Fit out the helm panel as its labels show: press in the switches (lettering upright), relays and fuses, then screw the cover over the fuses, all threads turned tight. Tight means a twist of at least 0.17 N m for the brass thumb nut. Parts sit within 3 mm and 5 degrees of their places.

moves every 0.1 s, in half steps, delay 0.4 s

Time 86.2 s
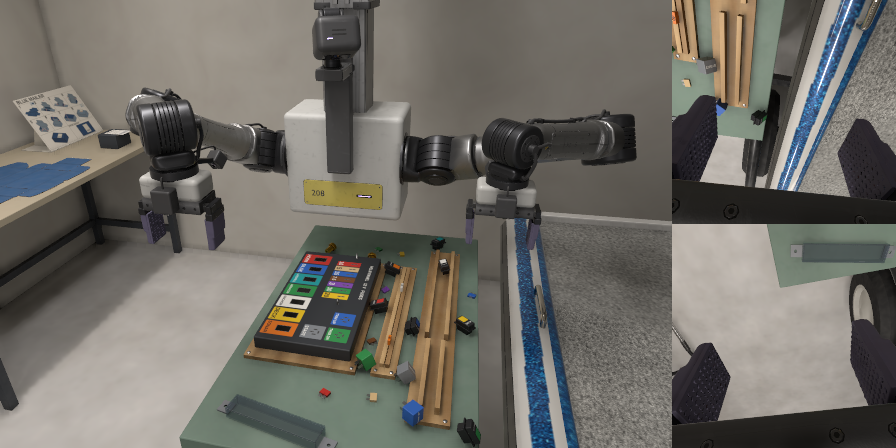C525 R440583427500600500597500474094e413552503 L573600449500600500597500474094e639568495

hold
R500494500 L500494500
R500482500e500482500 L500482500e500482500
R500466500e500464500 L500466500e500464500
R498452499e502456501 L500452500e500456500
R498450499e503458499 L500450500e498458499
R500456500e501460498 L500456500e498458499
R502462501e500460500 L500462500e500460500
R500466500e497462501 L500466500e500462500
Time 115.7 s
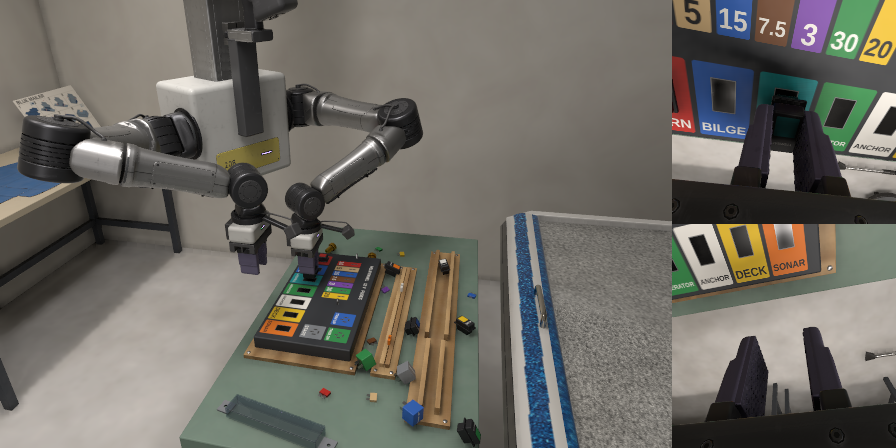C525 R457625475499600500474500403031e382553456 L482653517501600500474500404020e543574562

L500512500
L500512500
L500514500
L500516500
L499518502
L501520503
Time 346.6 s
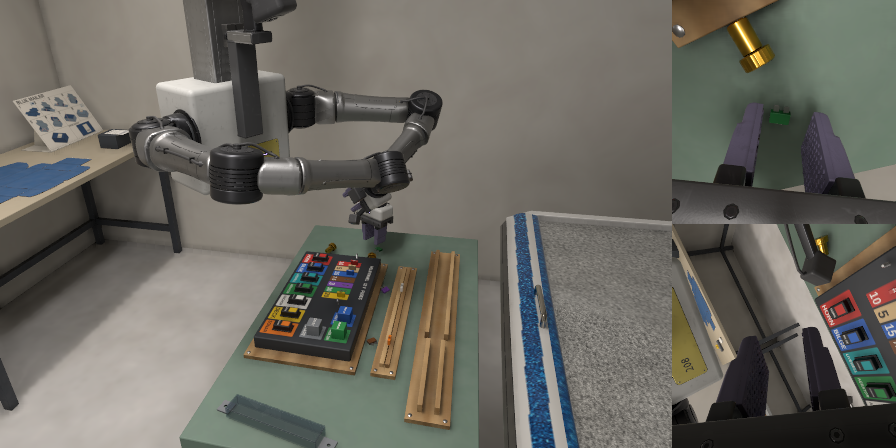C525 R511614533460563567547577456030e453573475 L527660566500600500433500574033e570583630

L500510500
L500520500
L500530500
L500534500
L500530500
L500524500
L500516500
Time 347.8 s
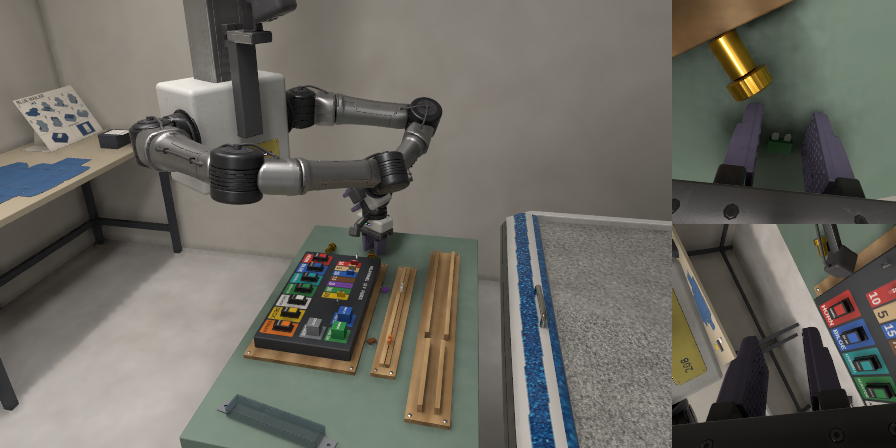C525 R511614533460563566547577456030e453573475 L527669566500600500433500574033e569589628

hold
hold
hold
hold
hold
hold
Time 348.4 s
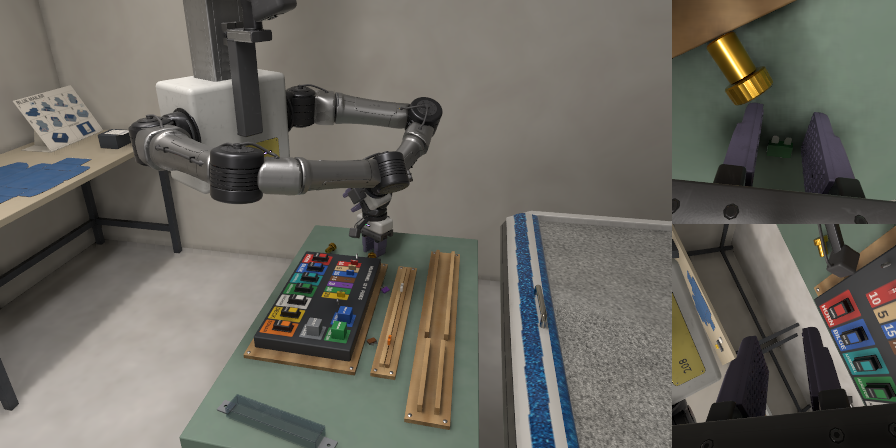C525 R511614533459563566547577456030e453573475 L527670566500600500433500574033e569589628

hold
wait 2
R513506487500500500505 L500486500
R528514476 L500472500500498500500
R543526469 L501466498498486503500
R547534469 L499466497494472508500
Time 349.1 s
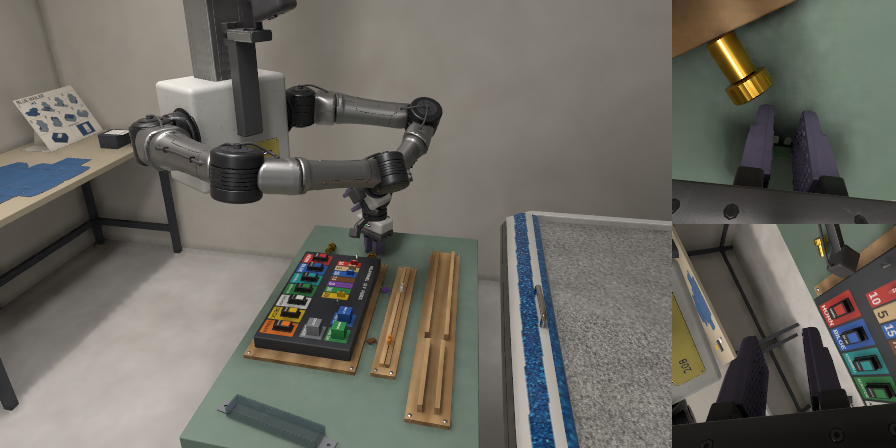C525 R511614533460563566547577456030e453573475 L527670566500600500433500574018e569589628

R527534489 L494468494492454516500
R499530512 L492470490491438520500e498498532
R489522517e497504498 L488472485493434524500e499498531
R493510510 L491474482494434527500e497502529
R497502505 L492476480497434529500e498502525
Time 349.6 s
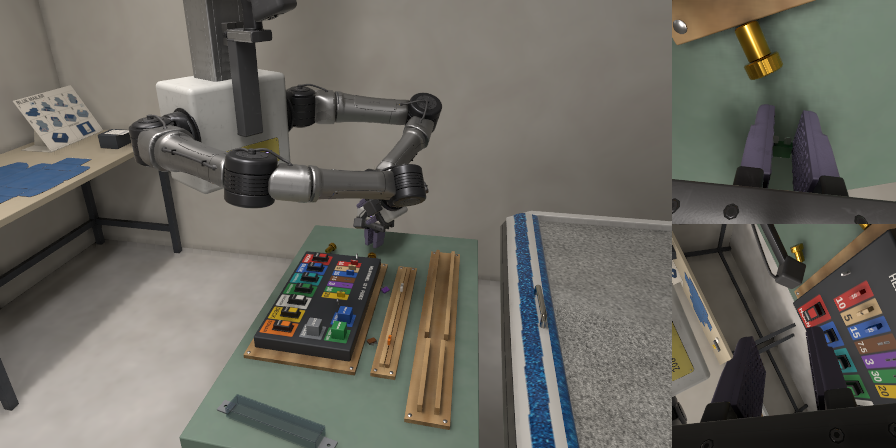C525 R520620527460563567547577456035e459577480 L527662566496600497422499563018e569586631

L491478482499434531500
R500500500 L489478481502436533500
L489480481504438534500
L492478480507438536500
L491480482510438538500
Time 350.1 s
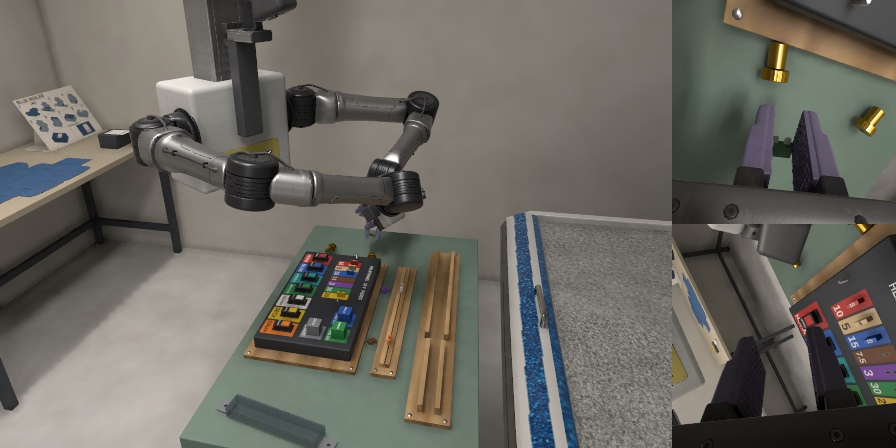C525 R518624530459563566547577456035e459579480 L525654561477596483403478506018e569586639

L489480481512440539500e499500509
L489480478512444539500
R500500500 L490480479515446542500
L489480481519446544500
L489482481520448545500
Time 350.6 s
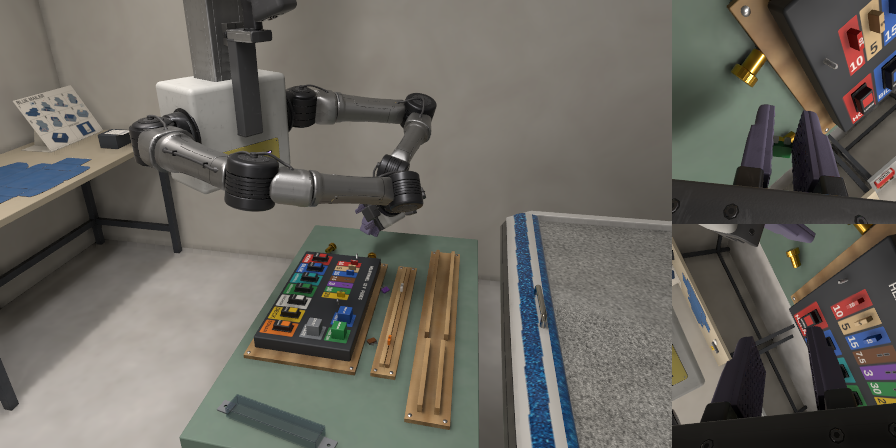C525 R518624530460563566547577456035e459579480 L522649556460586470429450450018e568588644

L490482479522450546500
L492482480522452549500
L492482480524456550500
L491482482527458552500
L489482481528460551500
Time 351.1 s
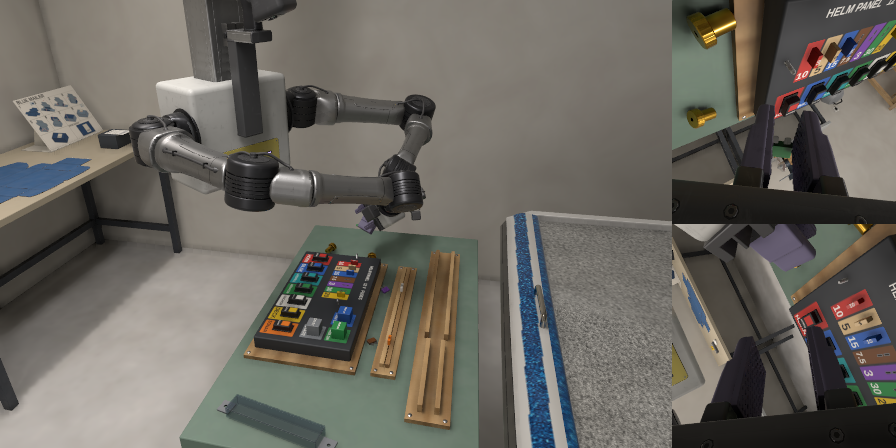C525 R518624530459563566547577456035e459579480 L519643550445573458488444418018e567590645

L490482479530462552500
L492484480531464555500
L492484483531468555500
L491484484532472556500
L492484483534474557500
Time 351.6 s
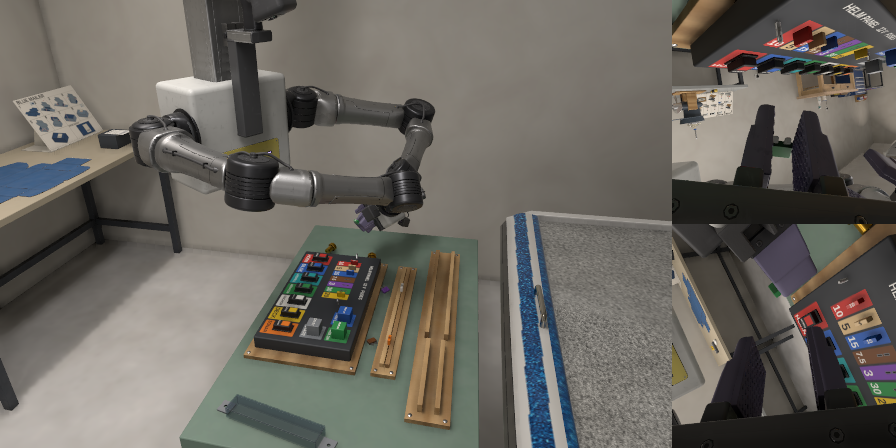C525 R518624530459563566547577456035e459579480 L516638545433555449545475414018e567593645

L491486484536476558500
L493486486536480558500
L495488489535484555500
L496492492529488546500
L499494494521492533500
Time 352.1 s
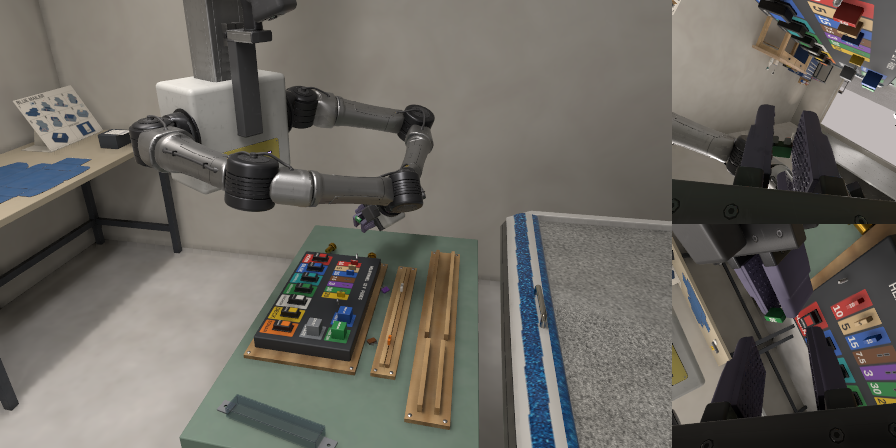C525 R518624530459563566547577456035e459579480 L514634540425533442566532432018e566597644

L499496497513496521500
L500498500507498512500
L500500500504498505500
hold
L500500500500500500500
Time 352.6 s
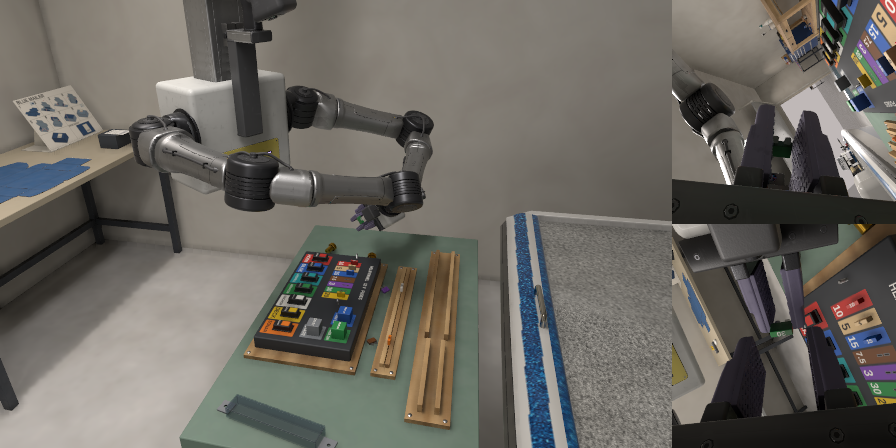C525 R518624530459563566547577456035e459579480 L513631537422516440550574454018e565602642

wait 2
R497506508
R492512516500498500500
R490516518
R492514516
R492512512
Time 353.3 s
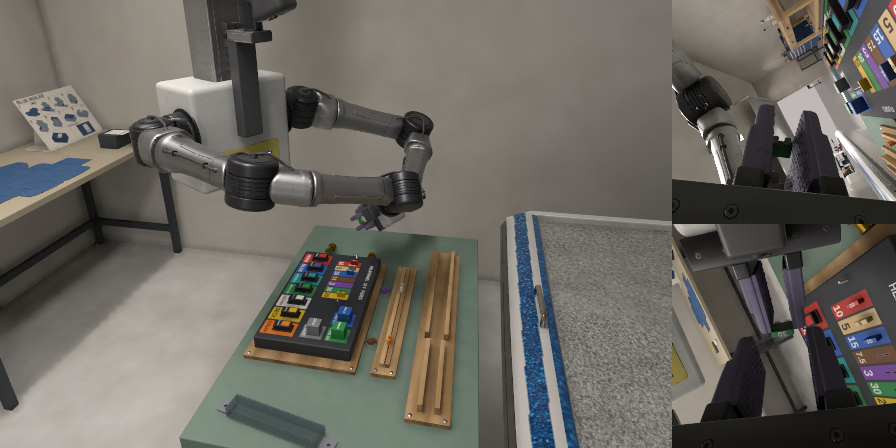C525 R518624530460563566547577456035e459579480 L513631537422514439548577457018e565602642

R494508508
hold
hold
R500500500500500500465
hold
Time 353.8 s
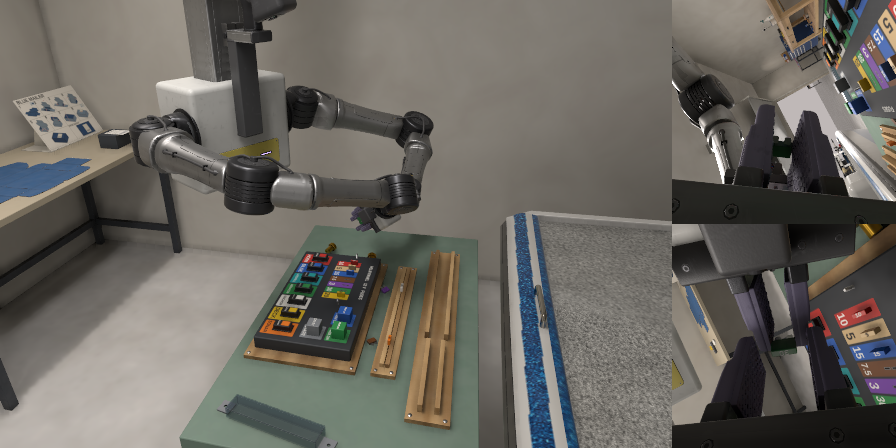C525 R516627534459563566548577457035e459581480 L513631537422514439548577457018e565602642

hold
hold
hold
hold
hold
hold
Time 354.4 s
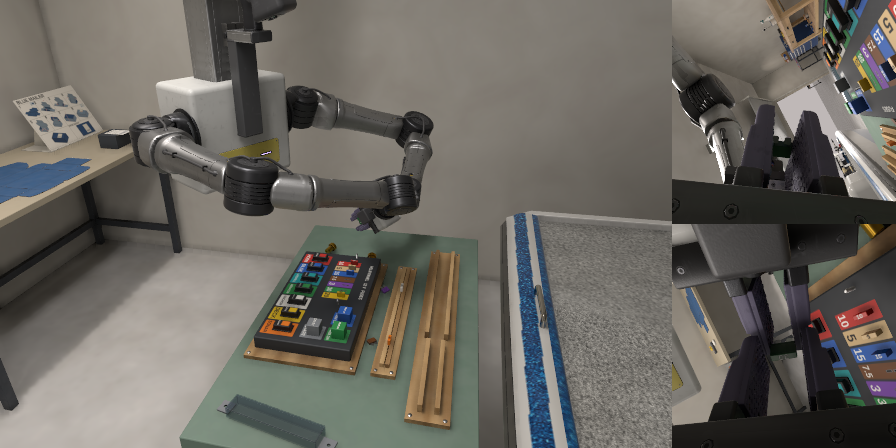C525 R516628534459563566548577457023e459581480 L513631537422514439548577457018e565602642

L500500500500500500515
hold
hold
hold
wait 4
R503496495 L505498503
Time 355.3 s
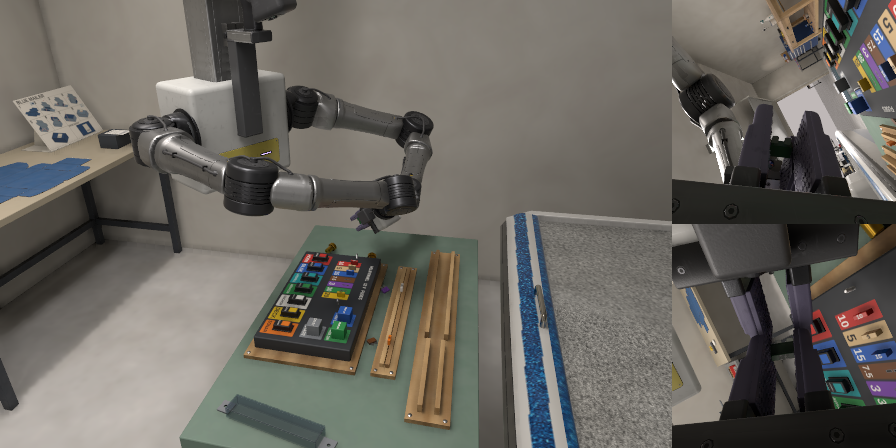C525 R516628534459563566548577457018e459581480 L513631537422514439548577457025e565602642

R509488487 L515498513
R511484473496496492500 L529496525
R508488460487490479500 L545496537
R495502446476484467500 L550496544
R477522434469476457500e460456463 L546500543
R463542429464470454500 L531502533
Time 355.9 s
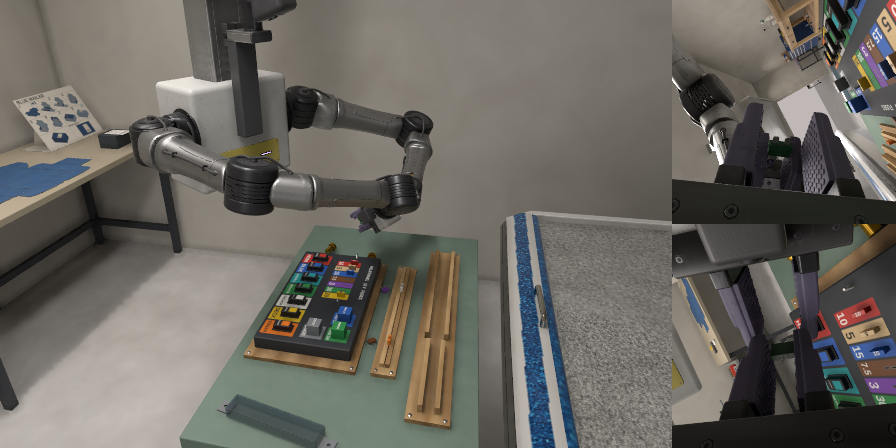C525 R517627533459563566548577457018e459581480 L515631538422514439548577457033e565602644

R458556430460466456500
R456568436458466459500 L501500503
R457576439456464461500
R465574455461468469500 L500500500
R479564474470476477500
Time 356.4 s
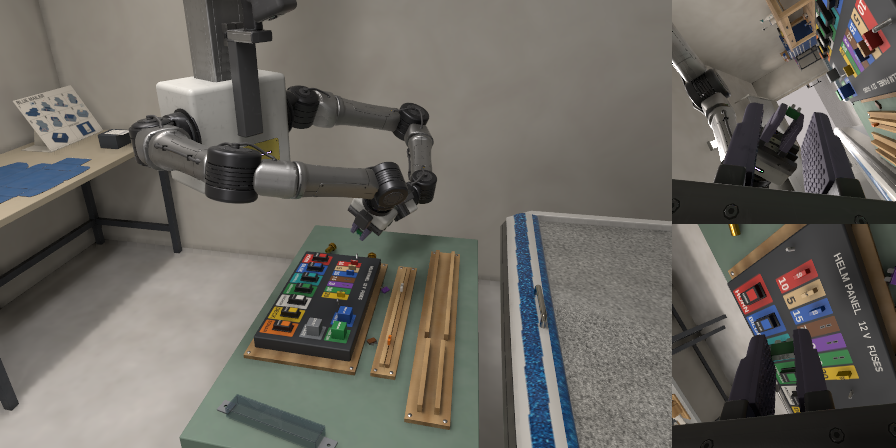C525 R514630518474587542576546454018e450572473 L526630549422514439548577457033e564598655

R492548487482486488500
R499532494
R501516498498500499500
R500508500
hold
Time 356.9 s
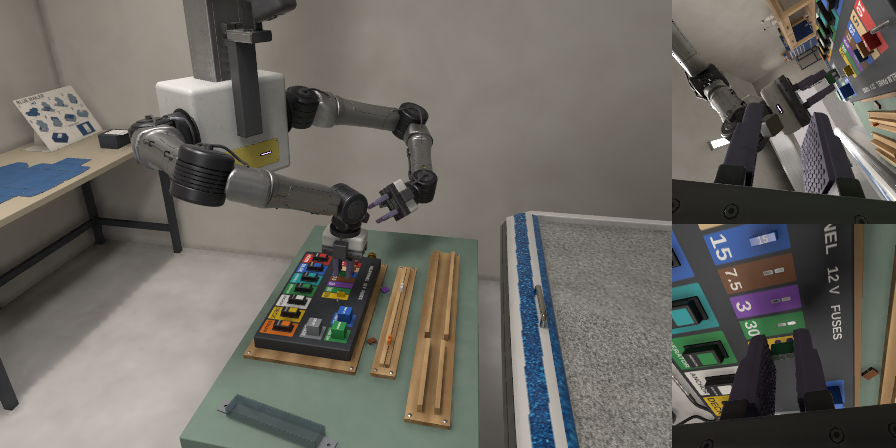C525 R504649504498600503596503472018e440570466 L526630549422514439548577457033e563598655

hold
hold
hold
hold
R500498500
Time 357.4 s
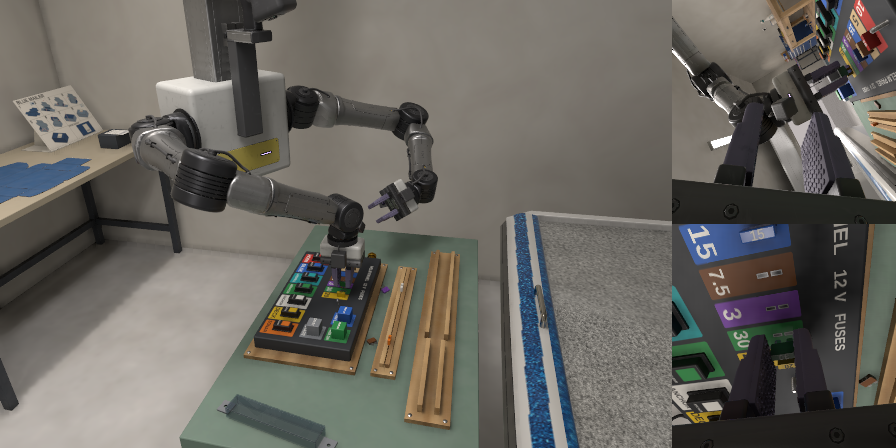C525 R503654503500600500597500474018e440572466 L526630549422514439548577457033e563598655

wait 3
R500504500
R500510500
R500510500
R500508500
R500506500
R498508499
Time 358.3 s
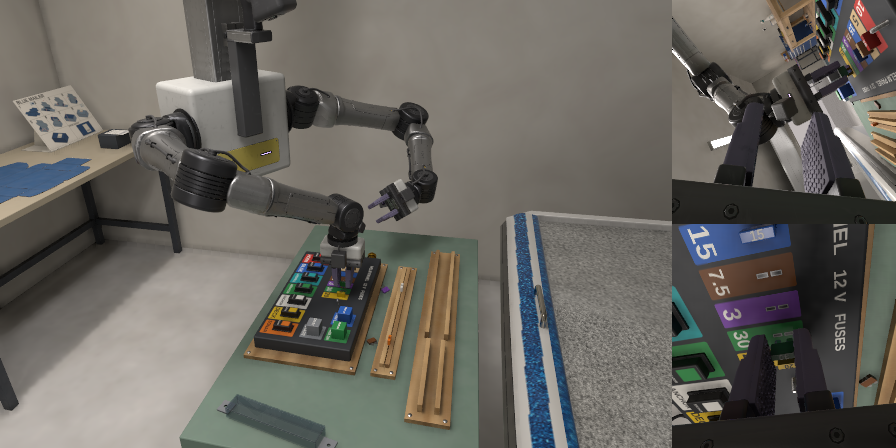C525 R503655503500600500597500474018e440572466 L526630549422514439548577457033e563598655

R498510499
R497512501
hold
R497512501
hold
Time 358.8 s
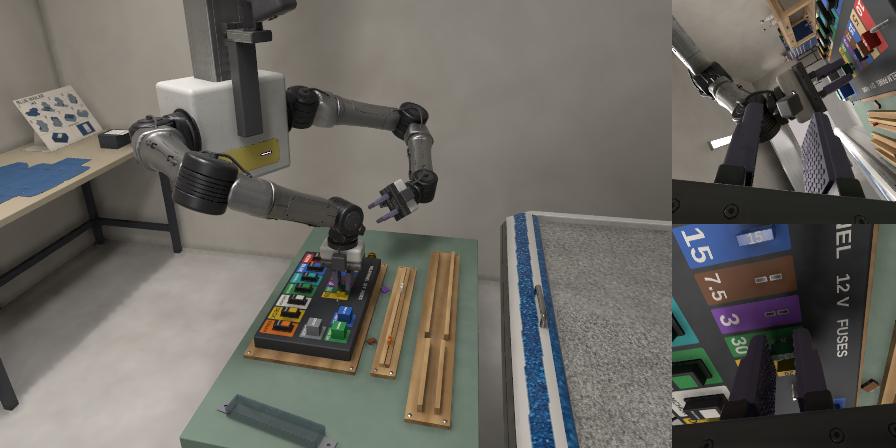C525 R503656503500600500597500474018e440574466 L526630549422514439548577457033e563598655

hold
R497506501
R500502500499500502510e505492503
R500500500499500502508
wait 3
R500492500
R500484500501500498500
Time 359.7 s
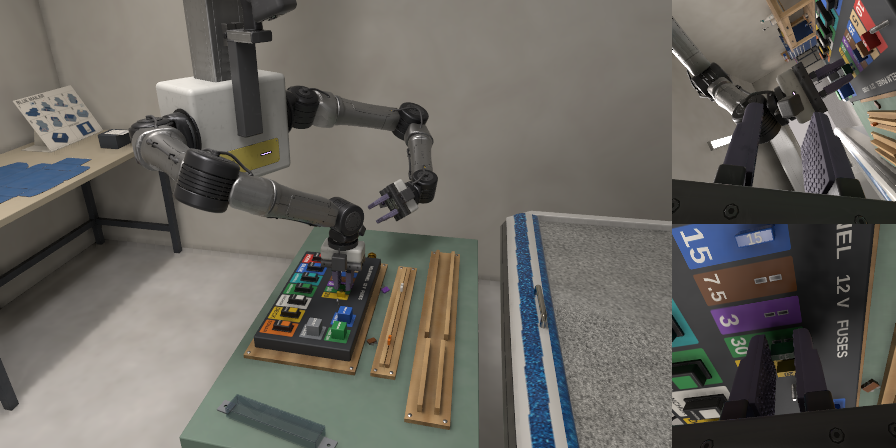C525 R503656503500600500597500474019e441573466 L526630549422514439548577457033e563598655

hold
hold
R499502502500500500474
hold
R500500500
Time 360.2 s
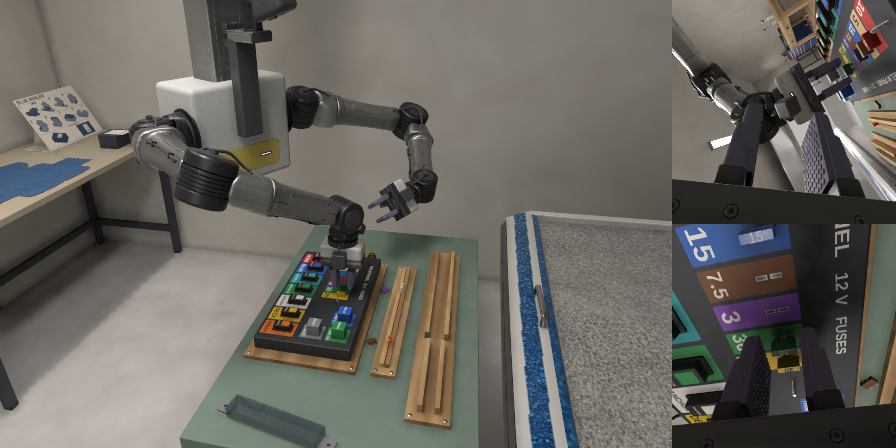C525 R503655503500600500597500474026e441572466 L526630549422514439548577457033e563598655

hold
hold
hold
hold
R500504500
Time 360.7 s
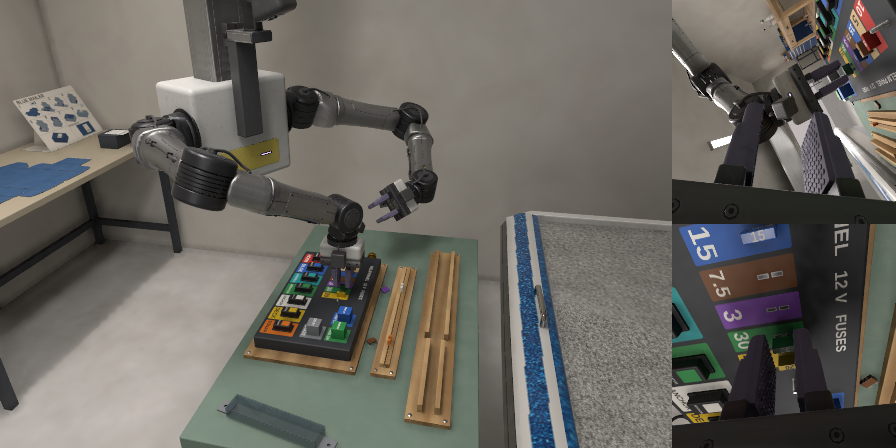C525 R503654503500600500597500474013e440572466 L526630549422514439548577457033e563598655

R500508500
R500512500
R497516501
R497524501
R496530502
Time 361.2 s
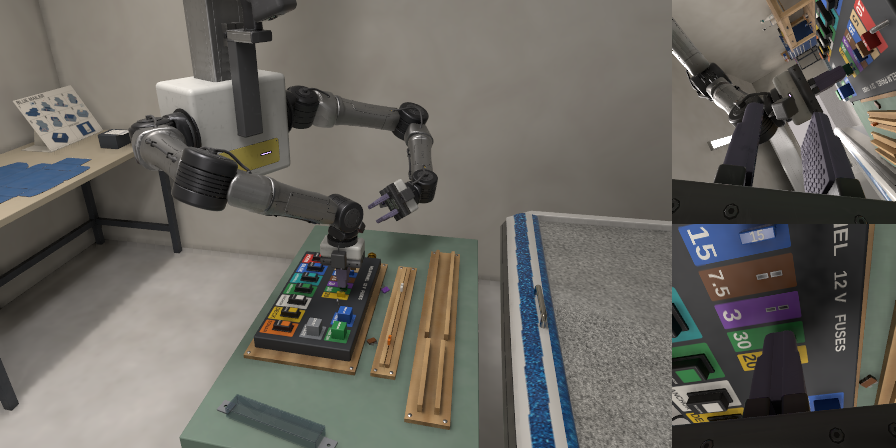C525 R503655503500600500597500474000e440572466 L526630549422514439548577457033e563598655

R496536502
R495540504
R496532502
R494530501
R497518501
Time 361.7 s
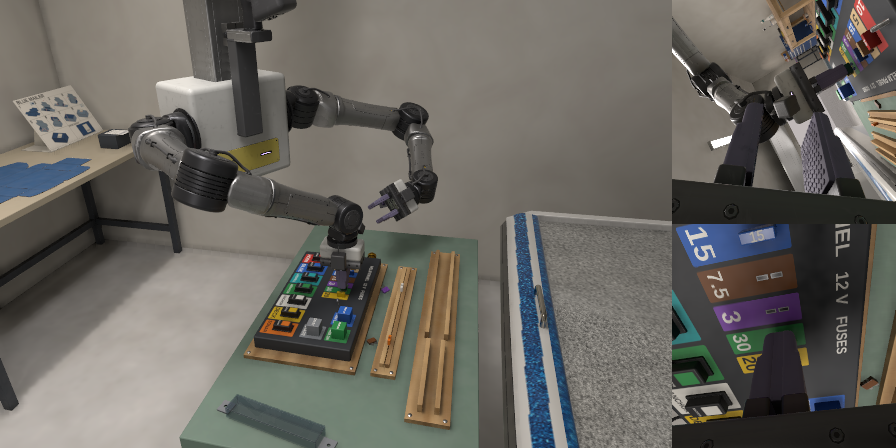C525 R503655503501600500597499474000e440572466 L526630549422514439548577457033e563598655

R500508500
R500506500
hold
hold
hold
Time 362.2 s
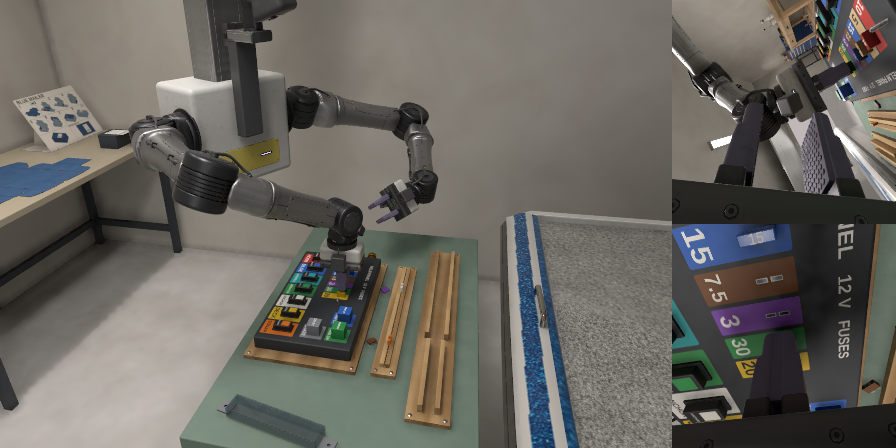C525 R503657503500600500597500474000e441573466 L527630549422514439548577457033e563598655

R500500500
R500496500500500500526
hold
R501498498
hold
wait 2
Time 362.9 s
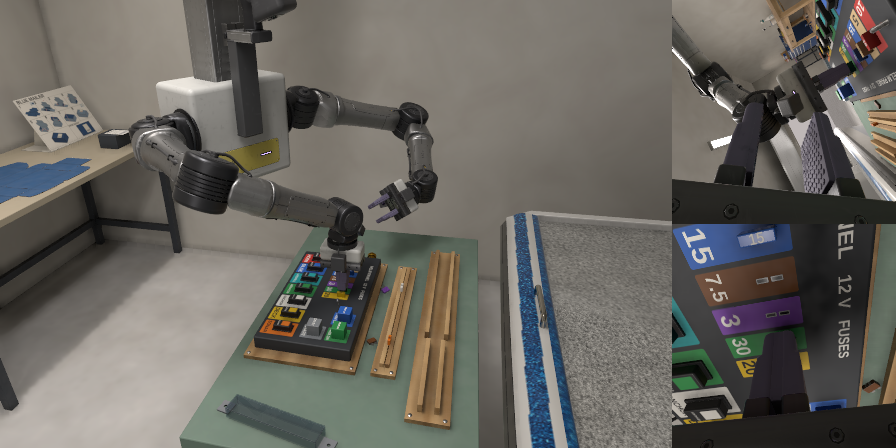C525 R503656503500600500597500474000e441573466 L526630549422514439548577457033e563598655

hold
hold
hold
R500508500
R500512500
